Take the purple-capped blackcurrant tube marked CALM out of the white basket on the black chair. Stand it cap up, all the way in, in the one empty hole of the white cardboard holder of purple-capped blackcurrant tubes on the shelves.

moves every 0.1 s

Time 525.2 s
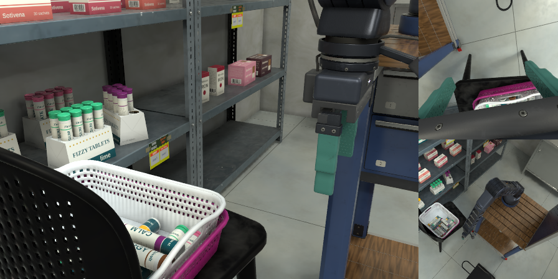C521 R538556362500600500451500413110e570382401

R500500500500500500460
R493500504500494500460
R484500509500486500460
R469500516500474500500
R457500523500463500500
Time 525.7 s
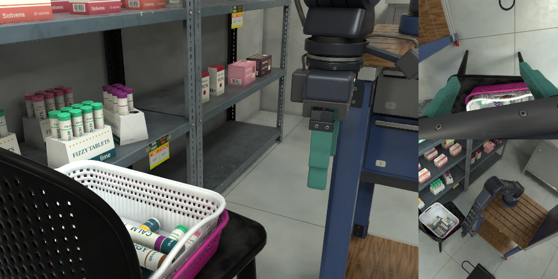C521 R533556365500600500465500406083e567383403

R447500528500455500460
R442500531500451500500
R441500532500449500500
R440501532500449500500
R441502533500449500500
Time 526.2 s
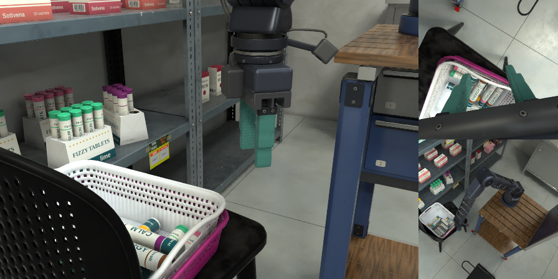C521 R512556376500600500527500404054e549386421

R440503532500449500500
R442503532500448500500
R442505531500448500500
R444506530499448500500
R446507529499449500500
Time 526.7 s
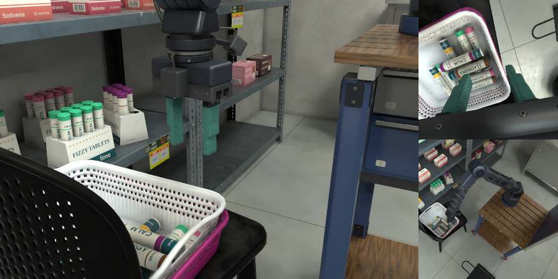C521 R492558387500600500577500437054e531393442

R447508528499449500500
R450509527500449501500
R452511526500449501500
R455513525500448501500
R458515523500448501500e471539548
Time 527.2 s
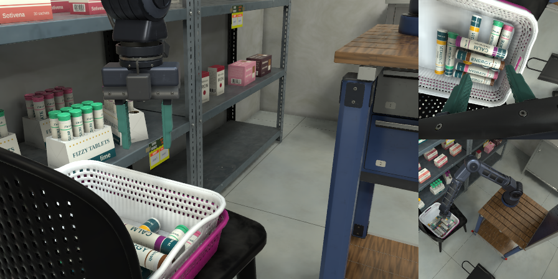C521 R472562398500600500600500505054e519405462

R460517522500448500500e473540546
R464519520500449500500e476541542
R467521518500449500500e478541537
R472525516500449501500e480542532
R475529513500449501500
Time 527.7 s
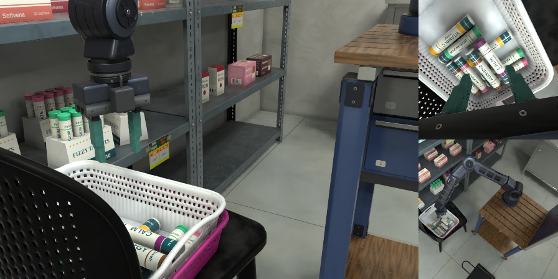C521 R459569405500600500575500566054e509420478

R480534511500457501500
R484538508500470500500
R490533505
R494523503500493500500
R497511502
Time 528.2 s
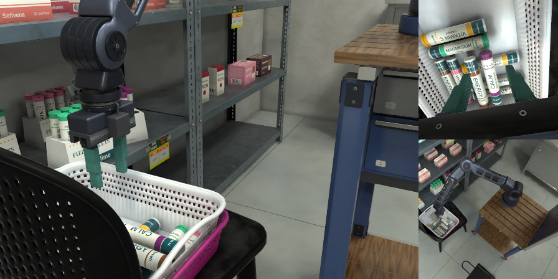C521 R454581408501600500549499587054e504434482

hold
hold
hold
R500511500500500500486
R499522499500501500500
R498537499
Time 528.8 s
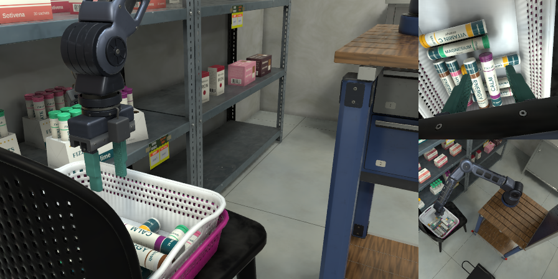C521 R454583408500600500549500587054e504436482

R498545498499501501500
R498548499
R499546500
R499540500
R499533500500500500500
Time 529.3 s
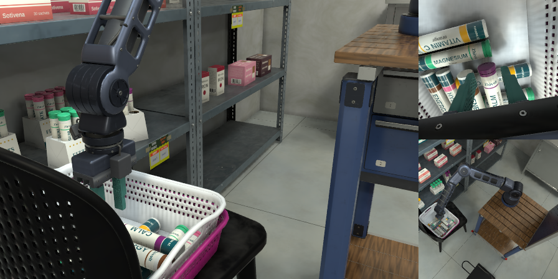C521 R453601408500600499550501587040e501449478

R500527500
R500521499500500500490e497519497
R500514499
R499508498
hold
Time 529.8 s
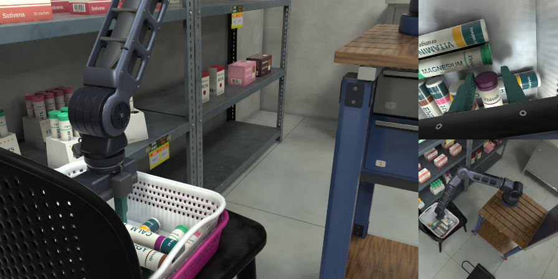C521 R453608408500600500550500587040e499455477

hold
hold
R500501500500500500490
R500501500500500500490
R500500500500500500490
hold
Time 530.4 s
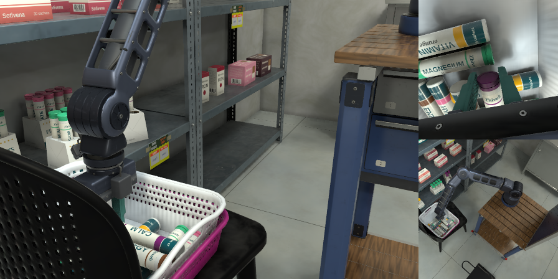C521 R453609407500600500549500587032e499456477

hold
R500493500
R500483500
R500467500
R500453500
R501439500
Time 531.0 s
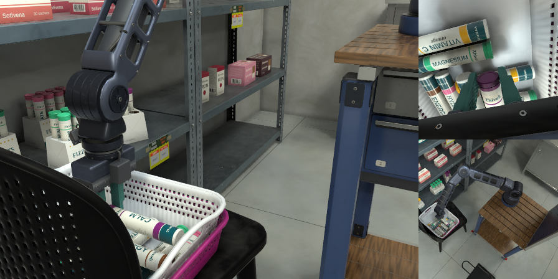C521 R453599407499600499550501587032e500450478

R501431501
R503426507500501499500e515446522
R505426515500503499500e517445527
R508432530500504499500e520445535
R512440542501505501500e524443537
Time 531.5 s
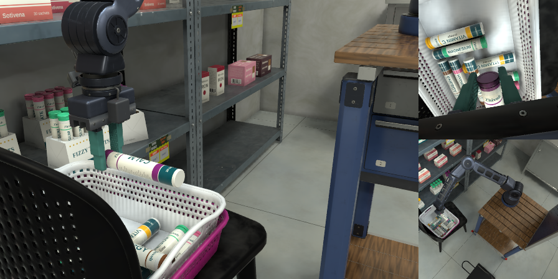C521 R455573412500600499552501586032e506429485

R512450556505505507500
R512459565510505515500
R511467571514505521500
R510472575516504524500e541427461
R510476578517504524500e538439458
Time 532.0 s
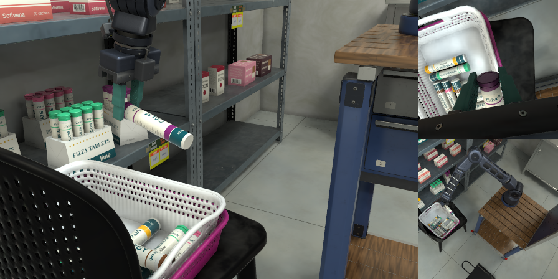C521 R459559437479597514557501582032e519403485

R509480580517504523500e532453463
R509483580516504522500e524467474
R508486581515504522500e516480488
R507489581515504521500e508490502
R506492581515503520500e501499513
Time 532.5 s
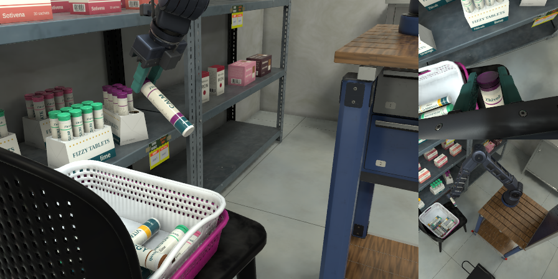C521 R462553467455582534561500579032e528390477

R505494580515503519500
R504495580514503518500
R504497580514503518500
R503498579513503517500
R502500580513502517500
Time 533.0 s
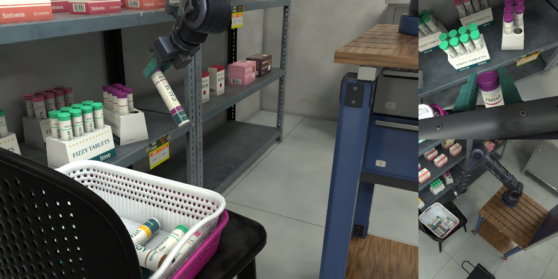C521 R464552498440562550564500577032e526393485

R502501579513502516500
R501503580513501516500
R500504577513501515500
R499504570511501514500
R499503558510500512500
